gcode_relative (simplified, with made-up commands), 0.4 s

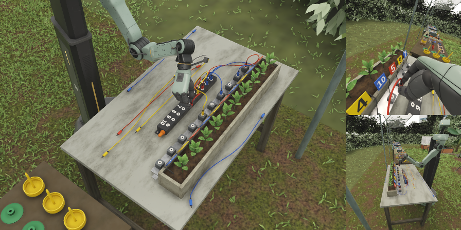R 156 -664 992, 17 -30 -94, -90 -45 -2, 0, tips 19 45 148, 22 71 150, 9 54 76, -13 51 68. Base. Camera -545 -1541 2270, 36 52 -77, 83 -56 0

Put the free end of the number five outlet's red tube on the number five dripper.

G91 G1 X-59.0 Y-35.8 Z-60.3 A-4.3 B-6.1 C-12.4 S0.0
